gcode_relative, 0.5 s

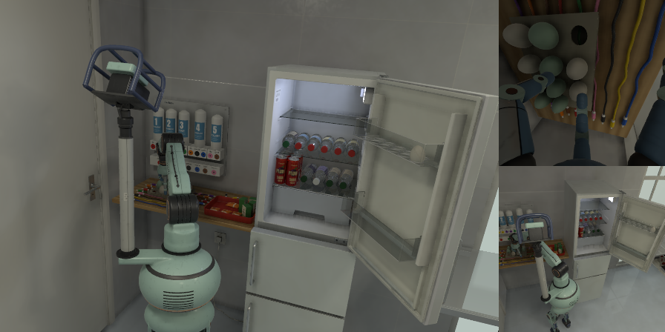R 698 125 101, 28 -4 -96, -51 84 -19, 100, tips 0 -54 146, 97 56 127, -7 4 147. Base. Camera -1417 -57 925, 94 -14 -31, -12 -99 7

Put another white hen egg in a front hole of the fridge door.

G91 G1 X0.4 Y-5.6 Z-44.9 A0.0 B0.1 C-0.5 S100.6
